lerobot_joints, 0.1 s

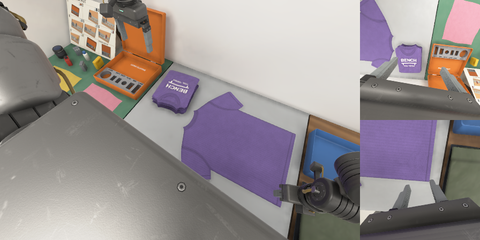R joints 91 28 -126 134 -64 -32 -13, 366 -216 111, 15 2 -99, 41 -91 5, 50. L joints -24 132 18 114 -61 29 137, 429 465 377, 0 0 -100, 0 100 0, 110. Torso joints 826. Base. Camera 105 40 706, 42 31 -86, 59 -81 0
{"right_j1.pos": 90.6, "right_j2.pos": 27.6, "right_j3.pos": -125.6, "right_j4.pos": 134.5, "right_j5.pos": -63.5, "right_j6.pos": -32.2, "right_j7.pos": -13.4, "right_grip.pos": 45, "left_j1.pos": -24.3, "left_j2.pos": 131.9, "left_j3.pos": 17.6, "left_j4.pos": 114.2, "left_j5.pos": -61.4, "left_j6.pos": 28.7, "left_j7.pos": 137.3, "left_grip.pos": 100, "t1.pos": 826.3, "forward.pos": 0.0, "left.pos": 0.0, "turn_left.pos": 0.0}

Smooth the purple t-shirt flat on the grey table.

{"right_j1.pos": 86.7, "right_j2.pos": 27.9, "right_j3.pos": -126.0, "right_j4.pos": 131.4, "right_j5.pos": -62.6, "right_j6.pos": -35.5, "right_j7.pos": -7.9, "right_grip.pos": 45, "left_j1.pos": -24.7, "left_j2.pos": 131.9, "left_j3.pos": 17.5, "left_j4.pos": 114.3, "left_j5.pos": -61.0, "left_j6.pos": 28.2, "left_j7.pos": 137.4, "left_grip.pos": 100, "t1.pos": 830.4, "forward.pos": 0.0, "left.pos": 0.0, "turn_left.pos": 0.0}
